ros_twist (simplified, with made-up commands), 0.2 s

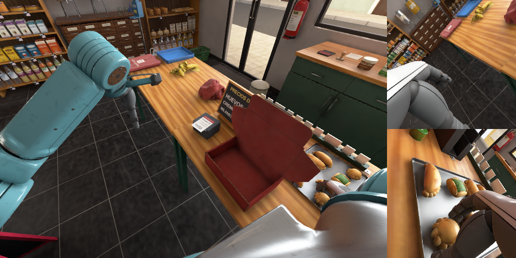R 92 -627 20, 0 0 -100, 77 -63 0, 69, tips 15 5 124, 21 89 126, 4 89 125. L 510 -26 382, 0 0 -100, -100 0 0, 96, tips 15 12 123, 21 -106 124, 4 -106 125. Base. Head -26 46. Camera 102 -35 687, 63 -30 -72, -43 -90 0

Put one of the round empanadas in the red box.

right_twist: {linear: {x: 0.002, y: 0.003, z: -0.007}, angular: {x: 0.00, y: 0.00, z: 0.00}}
right_gripper: {position: 0.069}
right_thumb: {thumb_x: 0.000, thumb_y: 0.000, thumb_z: 0.000}
right_index: {index_x: 0.000, index_y: 0.000, index_z: 0.000}
right_middle: {middle_x: 0.000, middle_y: 0.000, middle_z: 0.000}
left_twist: {linear: {x: 0.000, y: 0.000, z: 0.000}, angular: {x: 0.00, y: 0.00, z: 0.00}}
left_gripper: {position: 0.096}
left_thumb: {thumb_x: 0.000, thumb_y: 0.000, thumb_z: 0.000}
left_index: {index_x: 0.000, index_y: 0.000, index_z: 0.000}
left_middle: {middle_x: 0.000, middle_y: 0.000, middle_z: 0.000}
cmd_vel: {linear: {x: 0.000, y: 0.000}, angular: {z: 0.00}}
head: {pan: 0.00, tilt: 0.00}
